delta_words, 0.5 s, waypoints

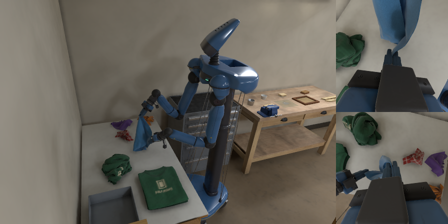R -196 889 1564, -54 80 -24, -60 -18 78, 6. L -114 1075 1455, -64 68 35, 70 34 63, 5. Base. Camera 1206, 1 48 88, 100 -3 0

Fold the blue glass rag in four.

R right 2 away 10 tipnear 12 cw 16 tipright 4 close 2 L up 30 near 30 tipnear 8 cw 1 tipleft 1 close 5 B500500500
